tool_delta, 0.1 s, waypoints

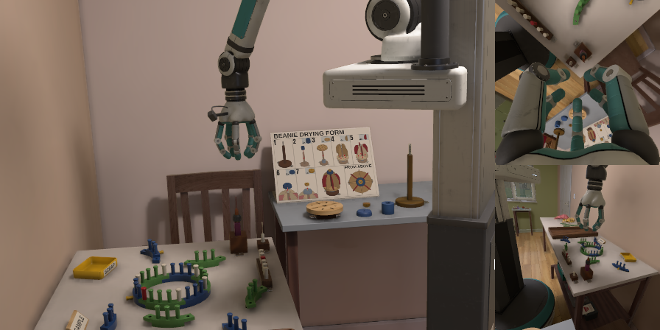R -41 359 1776, 1 100 -4, 10 4 99, 47, tips 0 -33 146, 29 -10 146, 18 25 146, -18 25 146, -29 -10 146. Base. Camera 1339, -1 22 98, 100 5 0

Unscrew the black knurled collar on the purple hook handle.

R512498497497501501499t500500500i501500501m501501501r499501501l498500500 B499500500
